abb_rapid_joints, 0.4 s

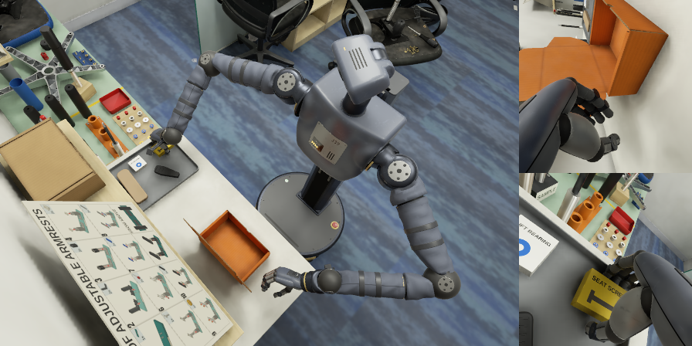R joints 56 73 -87 88 43 -75 120, 448 -575 763, 0 -1 -100, 4 -100 1, 63, tips 15 8 124, 21 86 125, 3 86 125, -12 86 121, -27 88 109. L joints 62 65 -88 112 -116 18 132, 533 196 857, 67 -1 -74, -2 100 -4, 23, tips 15 -28 124, 21 -66 125, 4 -66 126, -12 -67 122, -28 -70 110. Torso joints 680. Base. Camera 722 204 2015, -36 -28 -89, -71 70 7
T_ROB_R: MoveAbsJ [56.0,72.5,-87.3,88.0,42.8,-75.1,120.1], vmax, fine, tool0;
T_ROB_R: g_MoveTo 63.3;
T_ROB_R: Set_thumb [15.1,7.6,124.4];
T_ROB_R: Set_index [21.1,85.8,125.4];
T_ROB_R: Set_middle [3.3,85.9,125.2];
T_ROB_R: Set_ring [-12.2,86.5,121.4];
T_ROB_R: Set_little [-27.4,88.4,109.0];
T_ROB_L: MoveAbsJ [62.0,65.2,-88.5,112.3,-116.0,17.6,131.7], vmax, fine, tool0;
T_ROB_L: g_MoveTo 23.4;
T_ROB_L: Set_thumb [15.2,-27.7,124.3];
T_ROB_L: Set_index [21.1,-66.0,125.4];
T_ROB_L: Set_middle [3.9,-66.1,125.6];
T_ROB_L: Set_ring [-12.3,-67.2,121.6];
T_ROB_L: Set_little [-27.8,-69.5,109.6];
Set_torso [679.6];
Set_base [0.0,0.0,0.0];

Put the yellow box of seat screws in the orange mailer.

T_ROB_R: MoveAbsJ [55.7,72.4,-87.4,87.8,42.9,-74.7,120.3], vmax, fine, tool0;
T_ROB_R: g_MoveTo 52.5;
T_ROB_R: Set_thumb [15.1,12.6,124.4];
T_ROB_R: Set_index [21.1,80.8,125.4];
T_ROB_R: Set_middle [3.7,80.4,125.2];
T_ROB_R: Set_ring [-12.2,80.5,121.4];
T_ROB_R: Set_little [-27.3,81.8,109.2];
T_ROB_L: g_MoveTo 23.5;
T_ROB_L: Set_thumb [15.3,-27.3,124.4];
T_ROB_L: Set_index [21.1,-66.0,125.8];
T_ROB_L: Set_middle [3.7,-65.8,124.9];
T_ROB_L: Set_little [-27.8,-69.4,109.6];
Set_base [0.1,0.0,0.0];
